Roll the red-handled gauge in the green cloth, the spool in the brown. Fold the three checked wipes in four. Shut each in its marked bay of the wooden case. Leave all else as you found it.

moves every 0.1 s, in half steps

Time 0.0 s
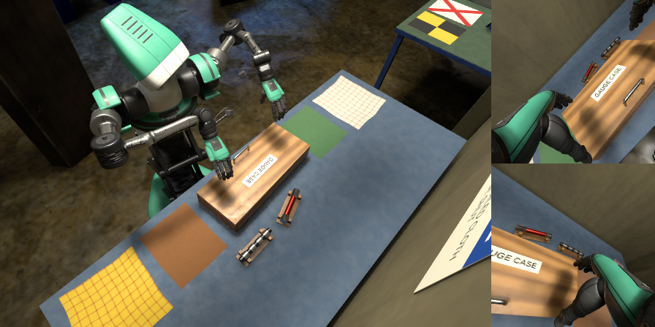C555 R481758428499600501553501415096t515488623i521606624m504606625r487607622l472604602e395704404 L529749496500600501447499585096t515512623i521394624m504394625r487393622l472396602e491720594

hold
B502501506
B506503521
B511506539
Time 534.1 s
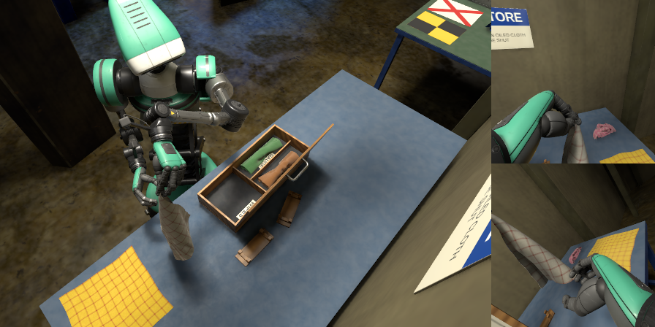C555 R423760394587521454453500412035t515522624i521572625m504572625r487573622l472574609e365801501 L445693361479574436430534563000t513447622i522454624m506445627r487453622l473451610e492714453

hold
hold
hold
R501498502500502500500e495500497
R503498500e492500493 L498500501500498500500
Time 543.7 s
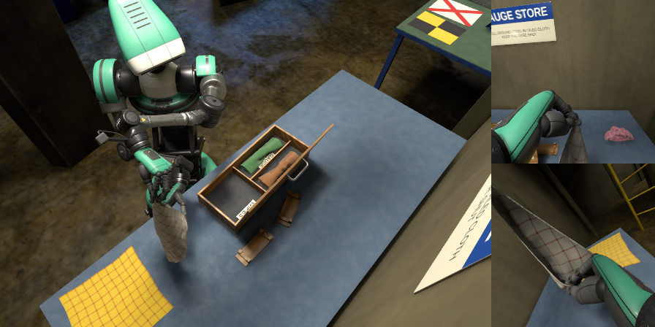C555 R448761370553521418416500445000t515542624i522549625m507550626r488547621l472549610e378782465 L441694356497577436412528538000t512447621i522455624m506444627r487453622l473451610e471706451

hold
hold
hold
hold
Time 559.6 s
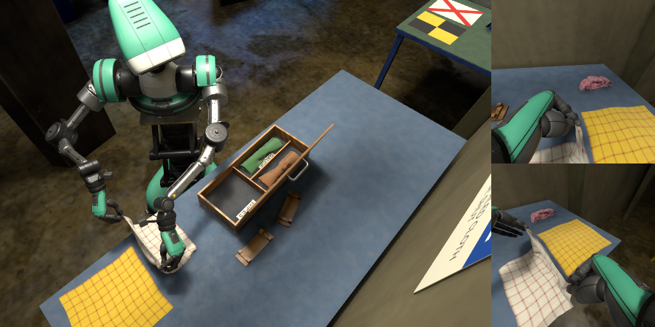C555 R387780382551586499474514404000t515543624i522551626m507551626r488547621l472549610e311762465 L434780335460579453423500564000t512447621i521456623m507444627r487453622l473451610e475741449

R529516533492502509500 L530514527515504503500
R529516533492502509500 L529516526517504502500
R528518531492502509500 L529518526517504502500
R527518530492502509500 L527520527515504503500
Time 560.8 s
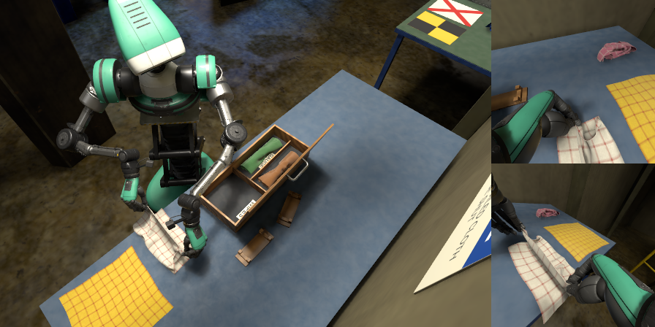C555 R402794400532593481470491405000t515543624i522550626m507551626r488547621l472549610e318771466 L450794352452586482428473564000t512447621i521456623m507444627r487453622l473451610e492746454

R522530524492500509500 L524530520517500505500
R519526521493500508500e512510498 L521526516514500504500
R517524517493500508500 L516524513514500504500
R513520513492498506500 L512520511513500503500
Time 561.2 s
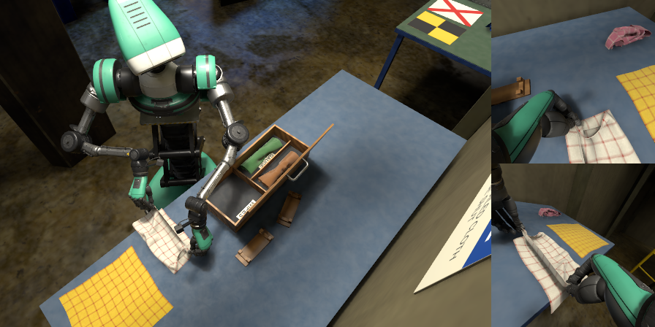C555 R406800404527593475471484406000t515543624i522550626m507551626r488547621l472549610e321774466 L454800356449585491429464561000t512447621i521456623m507444627r487453622l473451610e493748455

R510516510495498504500 L508514509510500502500
R506510508497500503500 L506510508
R504506505 L505506503503500500500
hold
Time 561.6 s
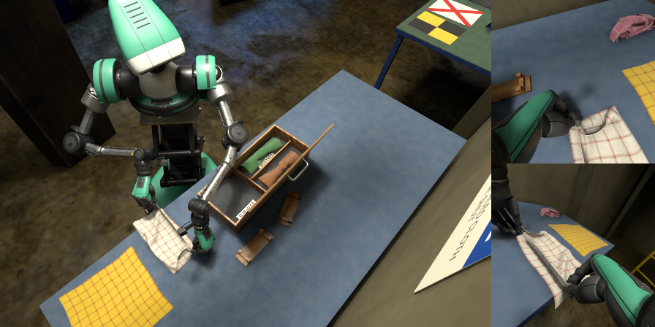C555 R408803405525593473471480406000t515543624i522550626m507551625r488547621l472549610e322776467 L456803358448585495430461559000t512447621i521456623m507444627r487453622l473451610e493749455

hold
R498500501
hold
hold
hold
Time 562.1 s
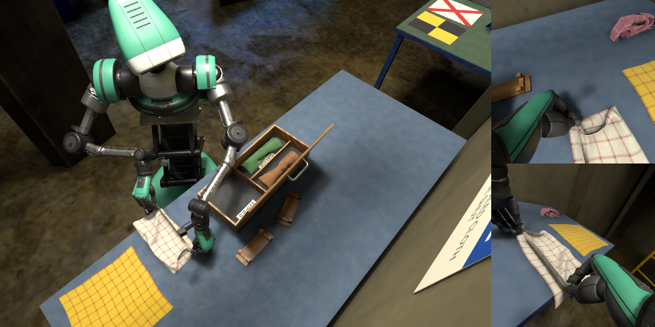C555 R408803405525593473472480406000t515543624i522550626m507551625r488547621l472549610e322776467 L455803358448585495430461559000t512447621i521456623m507444627r487453622l473451610e493749455

R503502503498500501500 L503500503
R506504508495500504500 L507502505
R510506512494502505500 L512504508
R513508516492502506500 L513506510
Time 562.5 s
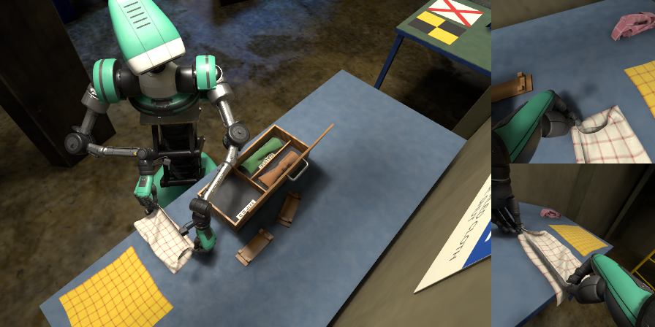C555 R409804407522593470471477407000t515543624i522550626m507551625r488547621l472549610e323777467 L457803359448585495430461559000t512447621i521456623m507444627r487453622l473451610e494749456

R513510516492504506500 L514506511
R513512516492504506500 L513506510
R511508514494502505500 L512504508
R509506511495500504500 L509504505
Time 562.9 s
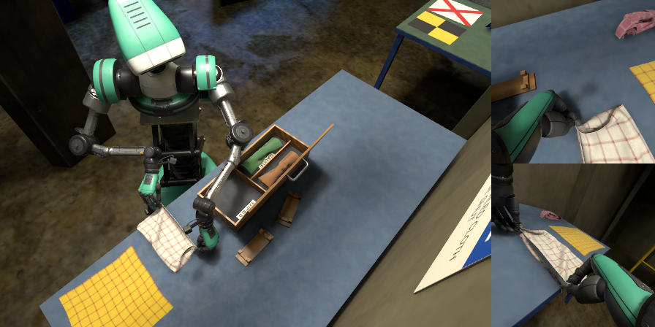C555 R411806409518592465471471409000t515543624i522550626m507551625r488547621l472549610e327779467 L460805361448585495430461559000t512447621i521456623m507444627r487453622l473451610e498750458

hold
L501500502
hold
hold
R500498503t505537478 L503498497t508471482i497517491m498516492
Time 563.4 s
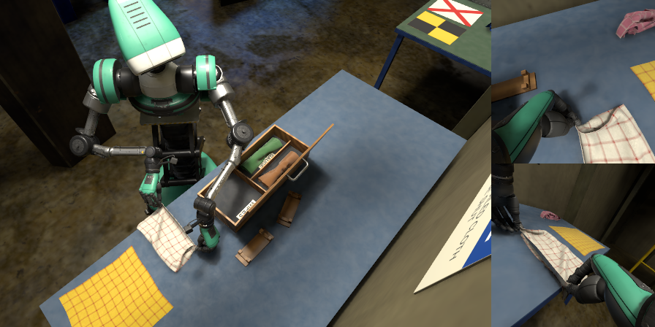C555 R411806410518592465471470409000t515543624i522550626m507551625r488547621l472549610e327779467 L460805361448585495430461559000t512447621i521456623m506444627r487453622l473451610e498750458

Rt504525487i498485493m497493496r499505501l499505500 L505498496t506483490i498509495m498511494r500495501l499495500
R500500503t501502498i500503499m498505499r499514501l498514501 L505496496t504507500i500492501m499498497r500489500l498488501
R501500504t500484501i501514501m498512500r499518501l499522501 L506498498t504524503i500478502m501491499r499478502l498481501
Rt501482501i503516500m500513500r500513500l501516500 L506498498t504528504i501478503m501492499r500485500l500486500
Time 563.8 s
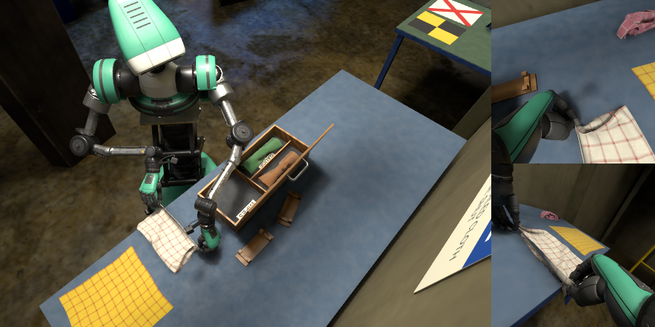C555 R412806410518592465471470409006t515537624i521559626m505558625r487562622l470565611e327780467 L461805360448585495430461559000t510450619i521453621m504439626r487438623l471437611e498750458

Rt500480500i501514498m499515500r501509499l502507499 L506498498t505533505i501477503m500492500r500489499l501492499
R500498503t500492500i500507499m499508500l502502499 L503498497t506523502i499482501l502496499
Rt500499500i500501500m500504500 L505498496t501505500i499494500m500497500l501497499
R501500504r500501500 L505498496t499497500i500499501
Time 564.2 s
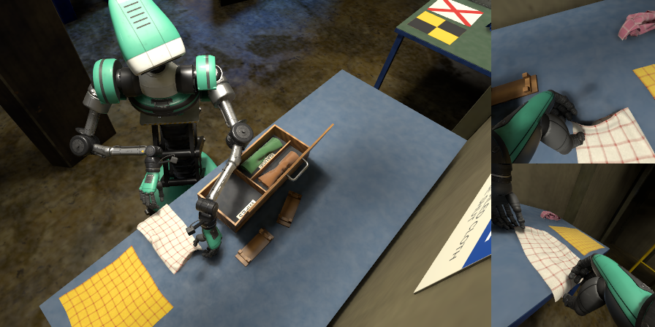C555 R411806411518592465471470409028t515525624i521569625m504568625r488567621l473570610e327780467 L462804360448585495430461559033t516479624i521429625m504433626r487432621l473431609e498750458

Rm500499500 L504498499
Ri500499500 L503498500t499496500i500503500
Lt500498500
hold
hold
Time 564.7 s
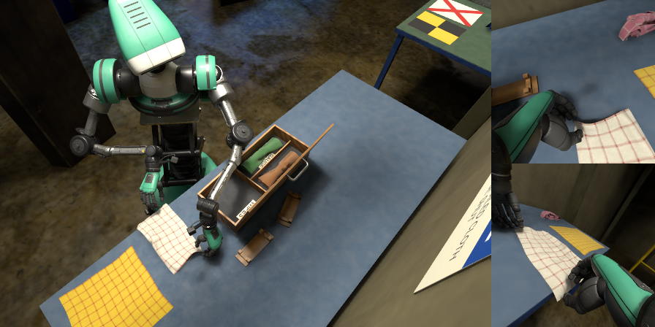C555 R412806411518592465471470409026t515526624i521568626m504567625r488568621l473570610e327780467 L463804359448585495430461559026t515474624i521433625m504433626r487432621l473430609e498750458

R501498504 L504494502
R502496512 L509488505497500497500
R500492523 L518474509494500492500
R499488527 L520464515493502488500
